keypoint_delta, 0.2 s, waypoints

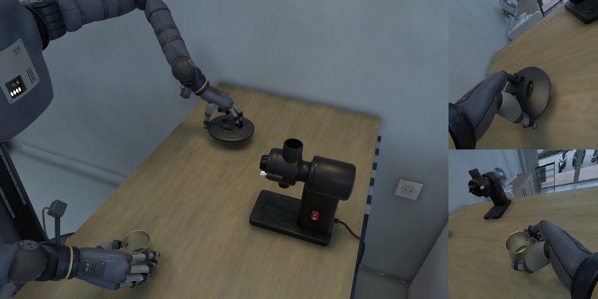R -182 660 487, 33 62 72, 91 -1 -41, 62, tips 16 11 125, 21 91 128, 4 86 126, -12 85 121, -28 87 109. L 3 669 988, 8 100 -1, -99 8 7, 88, tips 14 8 124, 23 -94 126, 5 -96 126, -10 -42 56, -22 -42 51. Base. Camera 717, 1 61 79, 100 -1 0

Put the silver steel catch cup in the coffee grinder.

R501468499512499494484500508t499512499i500499499m500488498r500500500l500500500 L500500500515499498485501500t501479503i501513501m499508500r500501501l501500500 B500500500
